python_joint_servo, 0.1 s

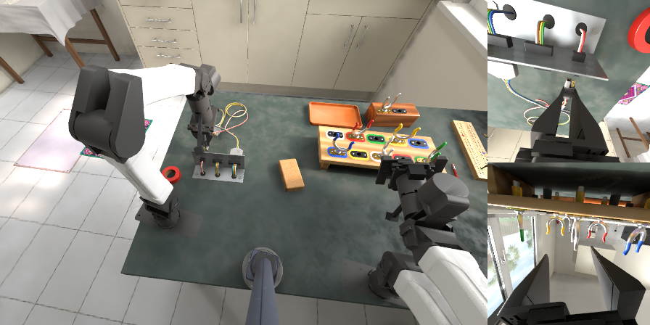R joints 6 -54 171 -20 95 -17, 348 -298 889, 99 1 -12, -5 95 -30, 75. L joints 4 -1 119 54 92 14, 314 276 822, 16 3 -99, -18 98 0, 16. Camera -92 21 1393, 53 16 -83, 29 -96 0
right.servo_j([0.105, -0.944, 2.991, -0.352, 1.663, -0.294])
right.gripper.move(0.075)
left.servo_j([0.078, -0.026, 2.072, 0.937, 1.611, 0.252])
left.gripper.move(0.016)

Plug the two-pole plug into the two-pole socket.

left.servo_j([0.079, -0.030, 2.080, 0.941, 1.614, 0.257])
left.gripper.move(0.011)
